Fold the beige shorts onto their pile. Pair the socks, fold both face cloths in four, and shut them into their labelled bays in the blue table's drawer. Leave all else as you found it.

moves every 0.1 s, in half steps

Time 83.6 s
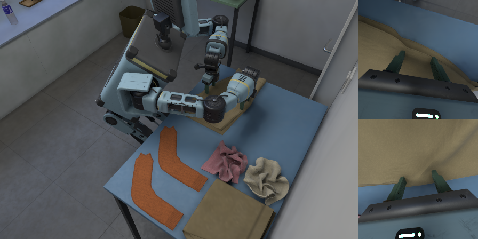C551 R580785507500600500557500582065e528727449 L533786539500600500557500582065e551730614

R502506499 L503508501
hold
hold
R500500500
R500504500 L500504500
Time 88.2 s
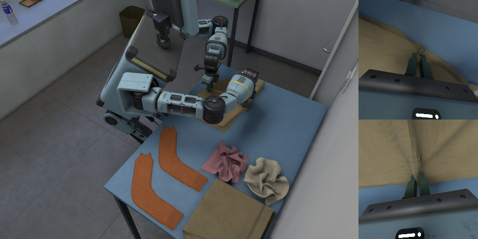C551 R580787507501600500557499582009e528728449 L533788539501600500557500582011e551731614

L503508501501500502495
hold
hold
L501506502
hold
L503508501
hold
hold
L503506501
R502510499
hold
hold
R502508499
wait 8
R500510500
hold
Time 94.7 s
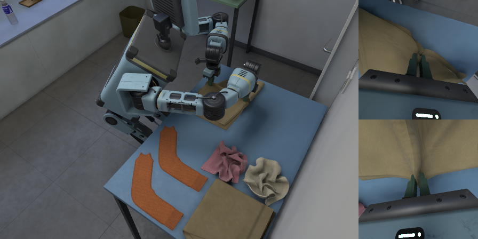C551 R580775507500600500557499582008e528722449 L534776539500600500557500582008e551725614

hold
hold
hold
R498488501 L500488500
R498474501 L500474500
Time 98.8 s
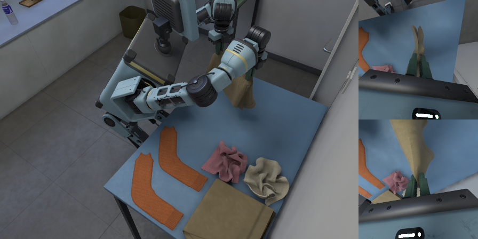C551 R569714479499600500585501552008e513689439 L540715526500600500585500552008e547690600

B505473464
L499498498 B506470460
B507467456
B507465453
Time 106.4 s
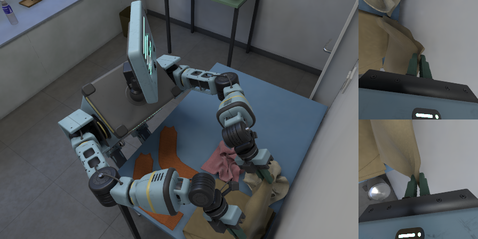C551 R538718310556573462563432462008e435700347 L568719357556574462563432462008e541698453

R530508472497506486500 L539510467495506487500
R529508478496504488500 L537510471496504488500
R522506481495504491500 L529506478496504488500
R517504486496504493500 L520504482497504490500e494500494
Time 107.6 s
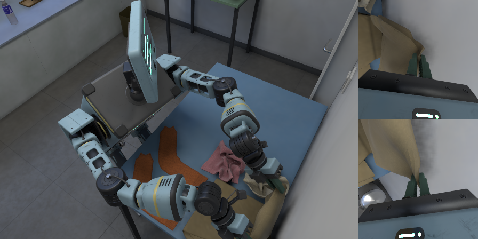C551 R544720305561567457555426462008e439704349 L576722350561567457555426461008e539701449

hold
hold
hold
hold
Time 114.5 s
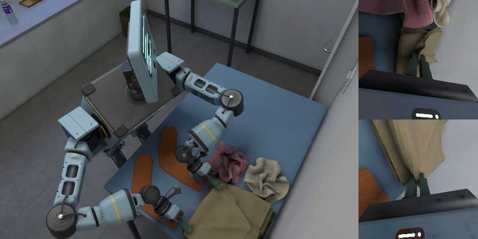C551 R500776334570553452543415470008e392732331 L531777379569553452544415470008e549723454

R494500501 L496500502499500498500
L498500501
hold
hold
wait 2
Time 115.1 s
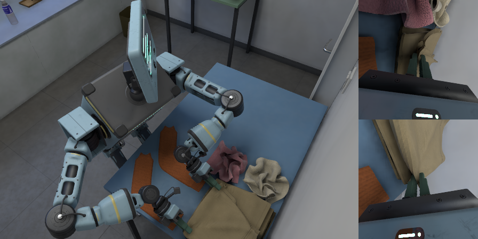C551 R499776334570553452544415470008e391732331 L531777379570552451543415470008e548724454

L499500498
hold
hold
L500502500
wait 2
R500498500 L500498500
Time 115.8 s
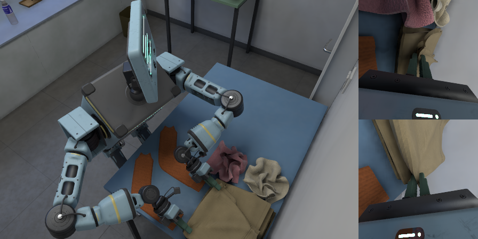C551 R499776334570553452544415470008e391732331 L531777379570552451543415470008e548724453

R502496499500502500506 L502496499500500500506
R502494499 L502494499
R502494499500500500510 L504494498501500502512
R502494499
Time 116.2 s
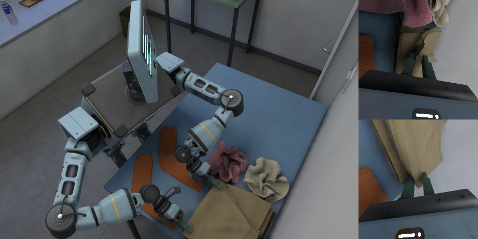C551 R500775334569553451544415470021e392732331 L531776379570553451544415470022e549723454

R502496499500500500507 L502496499500500500507
R504496498 L502496499
R504494498 L502494499
L502496499
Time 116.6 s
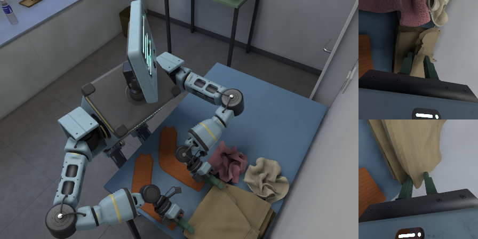C551 R500774333569553451544415470028e392731331 L532775379570553451543415470029e549723454

hold
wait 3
R501502502
Re504494500
Le500492500
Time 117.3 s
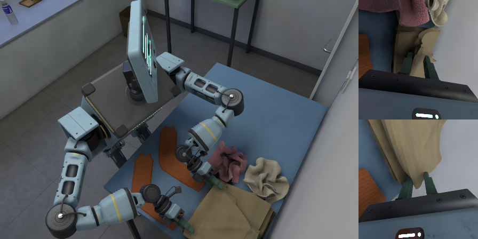C551 R500774334569553451544415470028e392731331 L532775379570553451544415470029e549722454

hold
hold
hold
R495500503 L496500502
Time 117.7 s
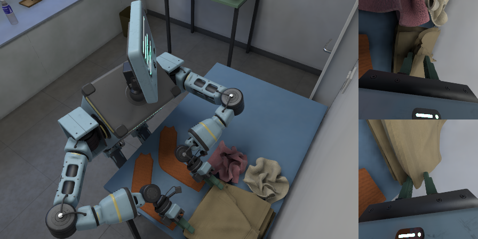C551 R500774334569553451544415470028e393730331 L532775379569553451544415470029e549721454

R489500506 L491500505503500501500
R484500509501500502500 L485500510
R481498510 L482498512501500502500
R478496514501500502500 L478498514
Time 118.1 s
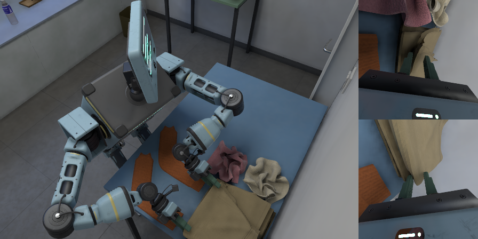C551 R497774336569554452544416469028e390730331 L528775381569554452544416469029e548722453

R475494516501502502503 L476496518501500502500
R474494519502500504500 L472494520502500504500
R472492520504500503500 L472492520502500504503
R469490519506500506500 L471490518506500506500
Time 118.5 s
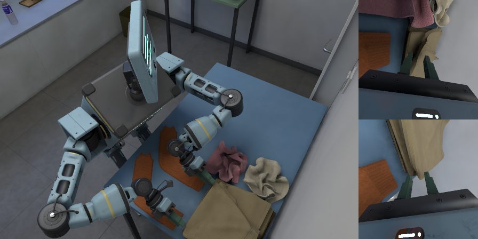C551 R491772340568556453546417467031e386730331 L523774385568556453546417468029e548722453

R469486519508500511500 L470484521508500511504
R470474521511500517500e489462501 L468474522511500517500e500470504
R468464522513500520503 L468464522513500520506e498446505
R470458521513500520500 L468458520513500520500
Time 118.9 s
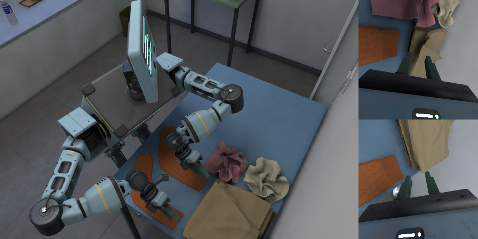C551 R485767344561566457554425462034e383723332 L517768389561567457554425462035e547716453

R471458518512500518500 L472458520512500518500e497454511
R476462515509500516500 L477464517510500515500e496458509
R483470511507500512500 L483470511508500511500
R492484507 L491484505
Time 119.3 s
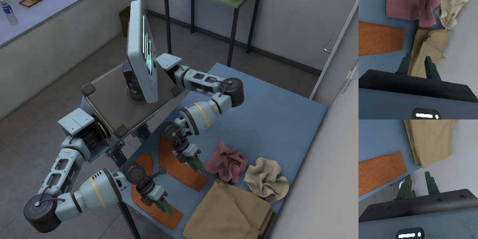C551 R480759348553576463563435456034e382717333 L511760393553577463563436456035e547708455

L498496501
L500500500
hold
R500500500
B494496502
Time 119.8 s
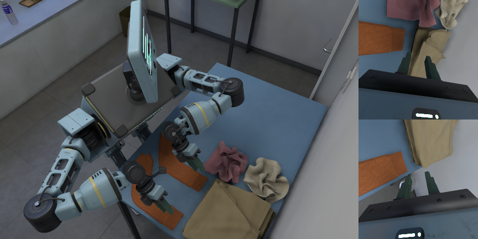C551 R480759348553576463563435456034e382716333 L511760393553577463563436456035e547708455

B483491507
B471485512
R493496504500500500500 B461480516
B453475520
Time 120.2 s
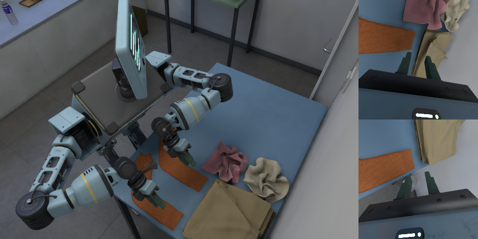C551 R470759355554577465565436459034e375716335 L500760401554577465564436458035e535708462

B447472523
B444470524
B444470524
B447472523
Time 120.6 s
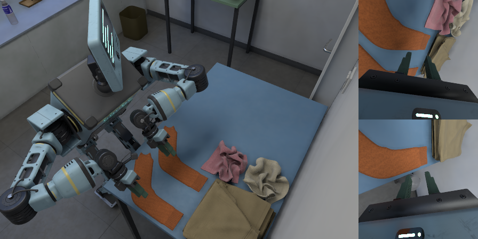C551 R454758364556577468567436463034e359716339 L481760412556577469567436463035e510708477

B452475521
B459478518
B468483514
B480489509
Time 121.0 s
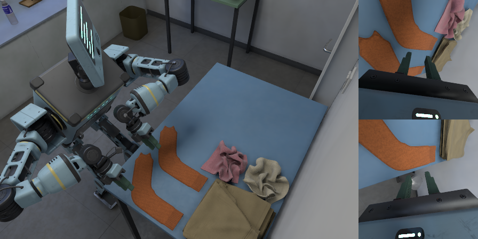C551 R440758372558576472569436467034e347716341 L464760421558576472569436466035e490708488

B492496504
hold
hold
hold
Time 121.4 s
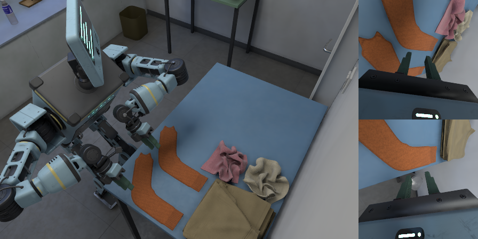C551 R440759373558577472569436467034e346716342 L463760422558577472569436467035e488708489

hold
hold
hold
R507504496497494504500 L498504501502498504500
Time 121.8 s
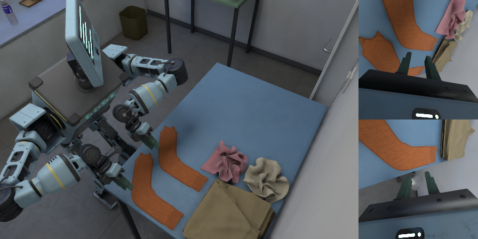C551 R439759372558577472570436468034e346716342 L463760422558577473569436467035e488708489

R514506492496488505500 L496506500501496506500
R522510490493484508500 L493510499500494509500
R527512490490480510500 L490512499502494512500
R532514487489474513500 L488514499503492514500
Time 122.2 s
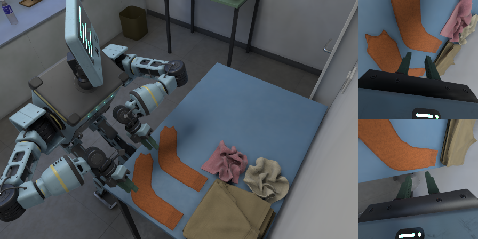C551 R444761370556579475577439481034e349716342 L461762422553581476575442469035e488710488

R534516484489472513503 L487516500504490516503
R536518483487472514500 L486516499504490516500
R534516484487472514500 L487516498504492516500
R534514484487472514500 L488516499504492516500
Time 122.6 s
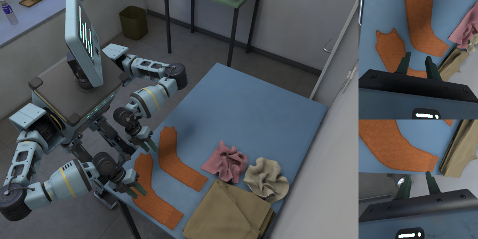C551 R452764367552583479585448504037e354716342 L458765422544588482584452473038e488713487

R536516483489472513500e533494507 L487516500504490516500
R536516483490472515500e536492508 L487516500504490516500
R536514483487472514500e536496508 L488516499504490516500
R535516485487472514500e540496510 L488518499502490517500
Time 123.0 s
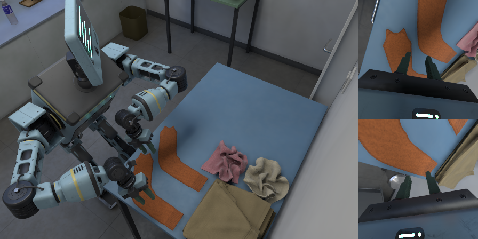C551 R460768363547586482587458526037e362715344 L456769422535593488591463478038e488716486

R534520484487472514500 L488518499502490517500
R536514483487472514500 L487516500504490516500
R536514483487472514500 L487514500503490514500
R534516484487472514500 L487516500503492514500
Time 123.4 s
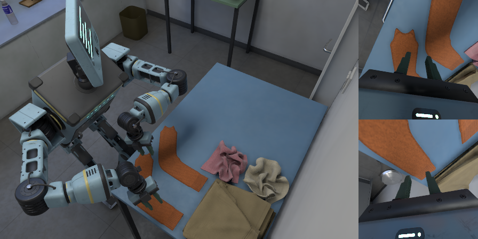C551 R467771359541590483583471547037e370715346 L453772422524597492596475485038e488721486

R534516484487472514503 L488516499504492516500
R537516484487472514500 L488516499502490517500
R536516483487472514500 L488516499502490517500
R534516484487472514500 L488516499504490516500
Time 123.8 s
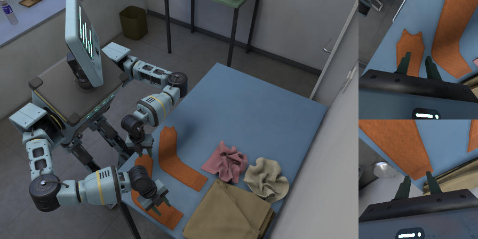C551 R475775356535592482574485566040e380716350 L450776422513599496599487491038e489725486

R534514484487472514500 L487516498504490516503
R533514485489474513500 L486516499503492514500
R531512486490478510500 L489514501502492512500
R524510489491482509500 L491510500501494511500
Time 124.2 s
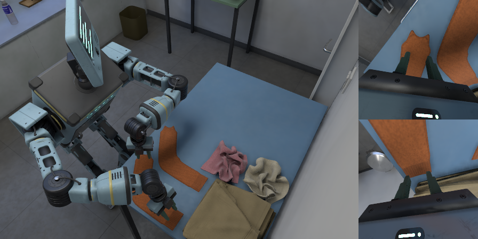C551 R482778353529594481561497579040e389718354 L447779422503600499600497497041e489730486

R517508493495486507500 L495506498502496508500
R509504495497492504500 L497504499
hold
hold
hold
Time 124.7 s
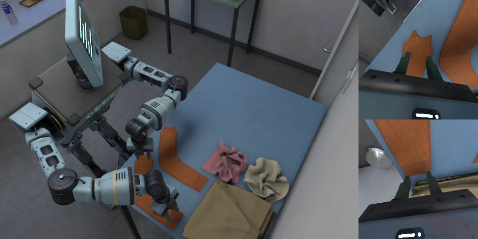C551 R483779352528594481557500582040e392719356 L447780422500600500600500498041e489731486

hold
hold
R503500501 L501500502
L502500504
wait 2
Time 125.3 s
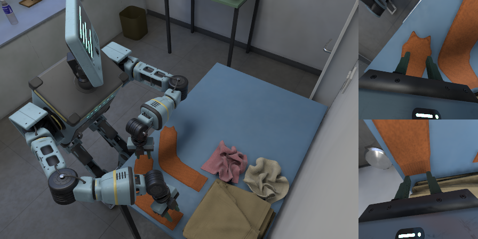C551 R484779352528594481557500582040e392719357 L447780422500600500600500498041e489731487

hold
R502506499 L498506501
R502510499 L499512503e502500504
R500516500 L500520504
R499518498 L499522507
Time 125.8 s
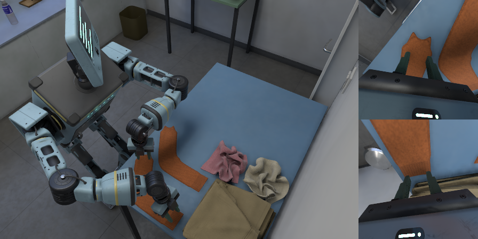C551 R484780352528594481557500582040e392720357 L447782423500600500600500498041e489731487

R499522498 L499524507
R501522497 L499522507
R502518499 L498520505
R502512499 L499516503
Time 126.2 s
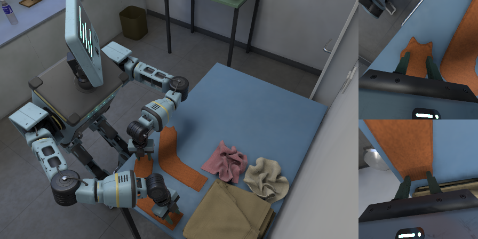C551 R484785351528594481557500582040e393722357 L447787424500600500600500498041e490734488

R500506500 L501508502
hold
L500500500500500500497
L500500500500500500496
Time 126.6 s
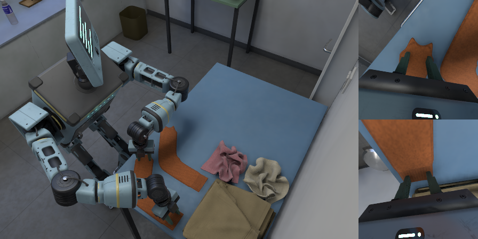C551 R484786352528594481557500582040e393722357 L447788424500600500600500498039e490735488

hold
L500500500500500500503
hold
hold
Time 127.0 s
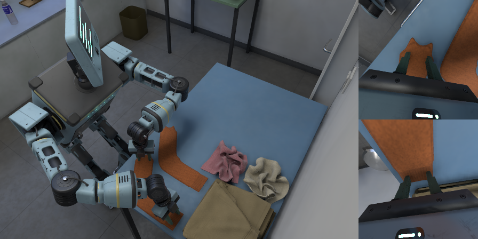C551 R484786352528594481557500582040e393722357 L447788424500600500600500498040e490735488

hold
R500502500
R500506500 L500504500
R500508500 L500506500
R500508500 L500506500
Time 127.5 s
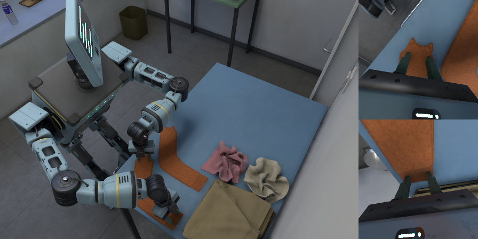C551 R484786351528594481557500582040e393723357 L447789424500600500600500498040e490735488

R500508500 L500506500
R500508500 L500508500
R500510500
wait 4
R500508500
L500506500
hold
R500510500500500500493 L500506500500500500494
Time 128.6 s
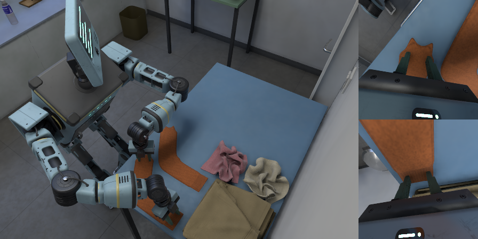C551 R484787351528594481557500582040e393723357 L447789424500600500600500498040e490736489

hold
R500508500
hold
R500510500501500502493 L500506500500500500492
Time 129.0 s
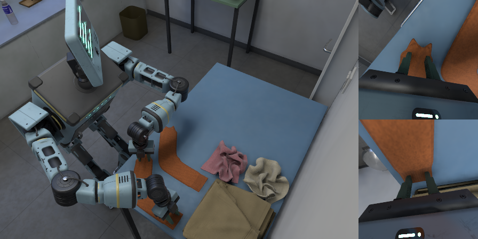C551 R484787352528594480557500582033e393723357 L447789424500600500600500498034e490736489

hold
hold
L503508501
R500508500500500500493 L503508501501500502494
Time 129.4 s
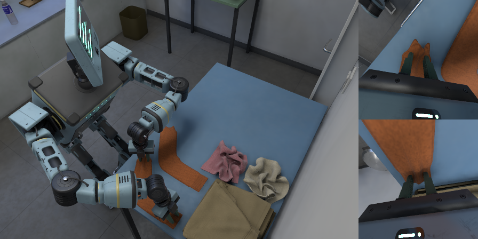C551 R484787352528594480557500582021e393723357 L447789424500600499600500498021e490736489

hold
L500506500
R499510498
R499510498501500502493 L500506500502500499493
hold
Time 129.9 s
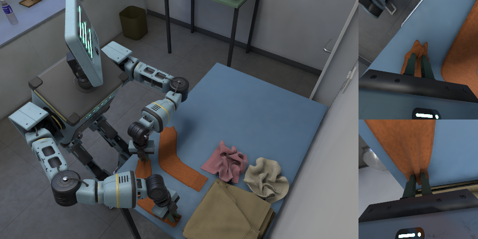C551 R484787351528594480557500582013e393723357 L447789425500600500600500498014e490736489

hold
hold
R500508500500500500495 L502508499500500500495
hold
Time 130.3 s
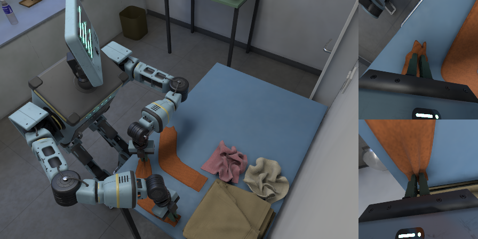C551 R484787352529594480557500582007e393723357 L447789424500600500600500498008e490736489

R500510500 L500506500500500500497
hold
R500510500501500502495
hold
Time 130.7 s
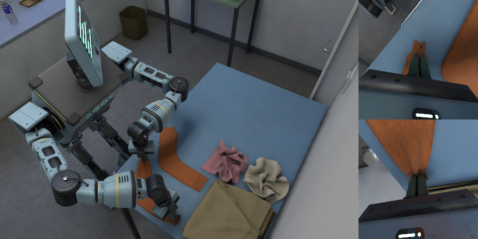C551 R484787352528594480557500582003e393723357 L447789424500600500600500498004e490736489

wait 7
R500508500
hold
hold
R500510500
hold
hold
hold
L500508500
hold
L501506502500500500490
hold
hold
hold
R499508498
L500508500
hold
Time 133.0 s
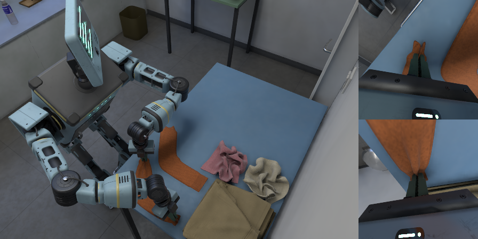C551 R484787352528594480557500582003e393723357 L447789424500600499600500498004e490736489

R500510500
L500506500
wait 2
R498504501 L503500501
R499498503 L504494503
R503488505 L505484502
R504478507 L504474503
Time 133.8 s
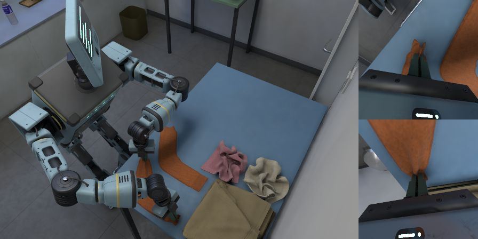C551 R484786352528594480557500582003e393722357 L447788425500600500600500498004e490735489

R502474508 L505472504
R502474508 L506474503
R503480505 L505478502
R502486504 L504484503
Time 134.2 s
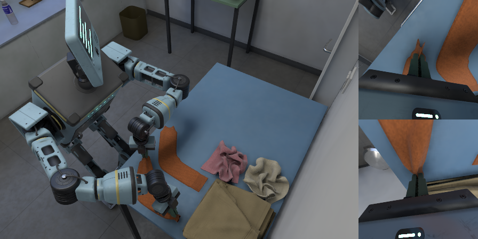C551 R485780354528594480557500582003e393720357 L448782425500600499600500498004e491732490

R501492502 L503492501
hold
L500500500
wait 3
R501498502 L500498500
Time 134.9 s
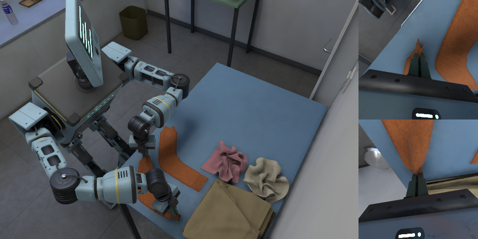C551 R485779354528594481557500582003e393719357 L449781426500600500600500498004e491732490

R502490504 L502490504
R503480505 L502480508
R505468509 L500472513
R506462515 L502466517503498501500
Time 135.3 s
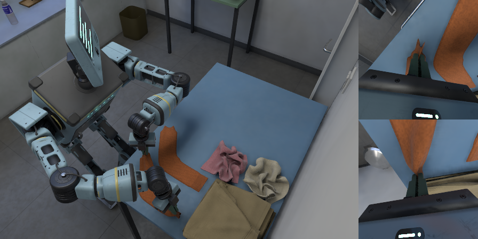C551 R485775355528594481557500582003e394717358 L449777427500600499600500498004e492730491

R509462520 L506464524
R511466524 L509468529
R513476527 L511478533
R515488533499500498500 L511490537
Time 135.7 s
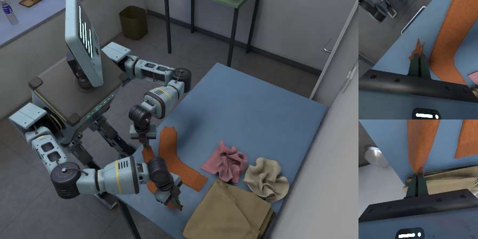C551 R487768360528594481557500582003e396714360 L451770433500600500600500499004e494727496

R517496541496500497500 L515496544e517496543
R520498550496500497500 L519500551e517496552
R523500560498500496500 L522500558e517498561
R525500564497500495500 L524500562
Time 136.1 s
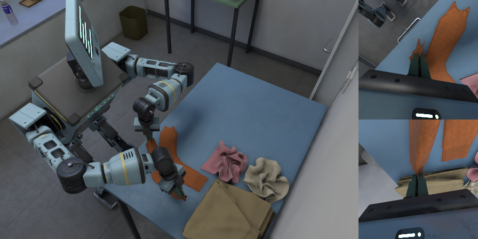C551 R492767370530593479557500582003e401713365 L455770444500600500600500499004e497726507

R524504562 L526502561
R526500556498500496500 L529500557
R528498548498500496500 L528500548
R527502538498500496500 L527502538
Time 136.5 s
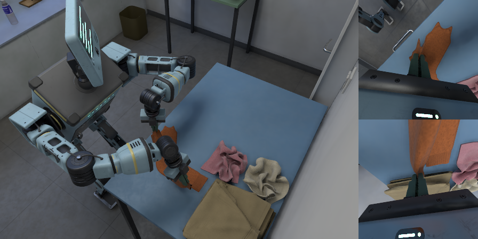C551 R498768383532592477557500582003e407713372 L461770456500600500600500499004e500727521

R526506527 L526506527
R525514521 L527512520
R525522516 L525522516
R524528514499500498500 L524528514
